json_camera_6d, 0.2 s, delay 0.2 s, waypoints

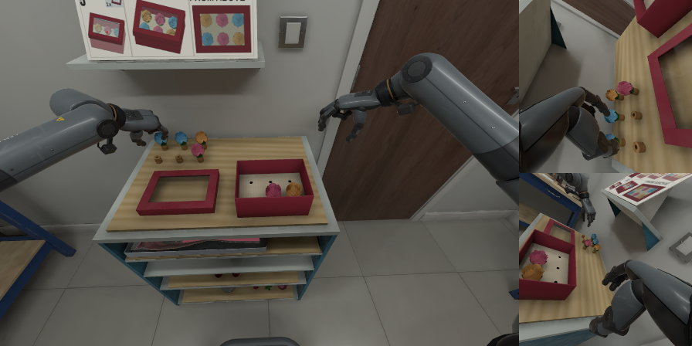R 225 -123 579, -15 64 75, -85 -47 23, 66, tips 17 5 123, 27 88 125, 6 88 125, -13 40 66. L -347 -112 641, -24 33 91, -78 50 -38, 29, tips 17 -15 123, 26 -77 125, 6 -44 74, -13 -40 66. Base. Head -2 45. Camera 523, 0 -71 -71
{"right": {"position": [0.225, -0.123, 0.579], "rotation": [-0.505, 0.604, -0.616, -0.849, -0.474, 0.231], "gripper": 0.066, "thumb": [0.017, 0.005, 0.123], "index": [0.027, 0.088, 0.125], "middle": [0.006, 0.088, 0.125], "ring": [-0.013, 0.040, 0.066]}, "left": {"position": [-0.347, -0.112, 0.641], "rotation": [0.579, 0.804, -0.135, -0.779, 0.497, -0.383], "gripper": 0.029, "thumb": [0.017, -0.015, 0.123], "index": [0.026, -0.077, 0.125], "middle": [0.006, -0.044, 0.074], "ring": [-0.013, -0.040, 0.066]}, "base": [0.000, 0.000, 0.000], "head": [-0.034, 0.785]}

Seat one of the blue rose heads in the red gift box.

{"right": {"position": [0.225, -0.123, 0.580], "rotation": [-0.507, 0.605, -0.614, -0.849, -0.476, 0.231], "gripper": 0.065, "thumb": [0.017, 0.006, 0.123], "index": [0.027, 0.087, 0.124], "middle": [0.006, 0.087, 0.125], "ring": [-0.013, 0.040, 0.066]}, "left": {"position": [-0.391, -0.165, 0.741], "rotation": [0.561, 0.821, -0.107, -0.786, 0.488, -0.380], "gripper": 0.028, "thumb": [0.017, -0.015, 0.123], "index": [0.026, -0.076, 0.125], "middle": [0.006, -0.044, 0.075], "ring": [-0.013, -0.040, 0.066]}, "base": [0.000, 0.000, 0.001], "head": [-0.033, 0.785]}
